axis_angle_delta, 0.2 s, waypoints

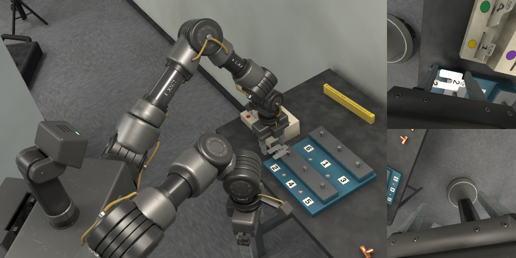R 448 89 340, 0 0 -100, 0 -100 0, 110. L 379 615 56, 0 0 -100, 70 72 0, 58. Camera 683 -555 1349, -32 65 -69, 95 27 -18

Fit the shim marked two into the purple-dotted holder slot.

right position: 0.0 0.0 0.0
left position: 0.0 0.0 -0.3; rotation: 0.68 -0.72 0.15 0.1
